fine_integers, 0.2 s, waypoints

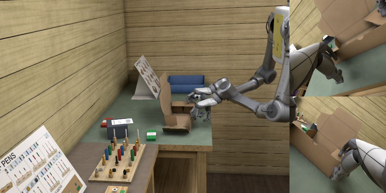R 571 -165 61, 49 10 -86, 85 16 50, 28, tips 15 20 122, 16 81 124, 7 47 80, -11 43 71. L 524 51 43, 20 3 -98, -97 -14 -20, 22, tips 15 -24 122, 17 -78 124, 6 -47 80, -11 -43 71. Base. Camera 500 1900 720, 17 -95 -27, -99 -16 -5
57123,-16476,6141,17496,21201,5740,2772,1473,2043,12219,1642,8144,12363,685,4727,8029,-1059,4317,7143,52433,5135,4316,-22534,19443,-1956,2232,1531,-2387,12206,1689,-7774,12350,641,-4704,8031,-1062,-4323,7101,0,0,0

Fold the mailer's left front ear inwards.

57094,-16536,5865,17537,21248,5688,2605,1432,2132,12201,1693,7799,12304,686,4728,8040,-1059,4323,7177,52769,2586,4539,-22510,19446,-1960,2231,1551,-2378,12204,1624,-7826,12352,638,-4720,8076,-1066,-4373,7039,-2,5,1
